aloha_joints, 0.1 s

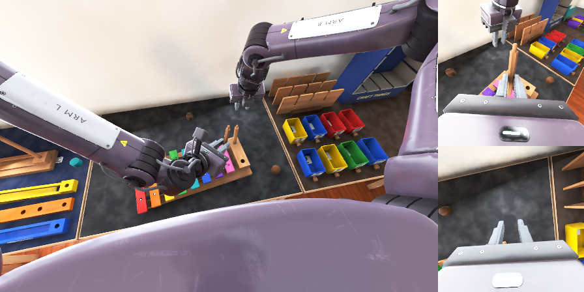R joints 111 34 -126 97 -58 1 -23, 560 -188 863, 25 -2 -97, -10 -100 0, 30. L joints 115 10 -145 133 15 -54 -62, 384 -77 904, 58 -63 -51, -73 -68 1, 13. Torso joints 675. Base. Camera 122 -13 1369, 48 -9 -87, -19 -98 0
[2.015, 0.170, -2.527, 2.330, 0.254, -0.949, -1.078, 0.11, 1.932, 0.595, -2.200, 1.692, -1.017, 0.010, -0.402, 0.27, 0.675, 0.000, 0.000, 0.000]

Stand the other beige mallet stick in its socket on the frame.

[1.926, 0.245, -2.557, 2.294, 0.457, -0.814, -1.389, 0.00, 1.933, 0.597, -2.201, 1.694, -1.017, 0.009, -0.402, 0.27, 0.675, 0.000, 0.000, 0.000]
